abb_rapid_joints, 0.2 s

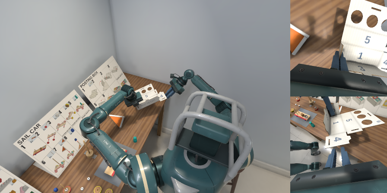R joints 73 33 -51 76 100 -88 -51, 556 -117 926, 1 65 -76, 100 0 2, 16. L joints 101 34 -98 86 -77 67 -128, 556 96 890, 19 -33 -93, -1 -94 33, 1. Torso joints 260. Base. Camera -194 277 1730, 68 -21 -70, -29 -96 0
T_ROB_R: MoveAbsJ [73.4,33.4,-51.3,75.7,100.4,-88.4,-51.0], vmax, fine, tool0;
T_ROB_R: g_MoveTo 16.1;
T_ROB_L: MoveAbsJ [100.9,34.2,-97.5,86.2,-77.4,67.3,-127.9], vmax, fine, tool0;
T_ROB_L: g_MoveTo 1.0;
Set_torso [260.1];
Set_base [0.0,0.0,0.0];

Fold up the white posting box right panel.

T_ROB_R: MoveAbsJ [74.9,31.5,-51.6,75.9,99.6,-88.1,-48.1], vmax, fine, tool0;
T_ROB_L: MoveAbsJ [100.7,34.3,-97.4,86.2,-77.4,67.0,-128.0], vmax, fine, tool0;
T_ROB_L: g_MoveTo 0.1;
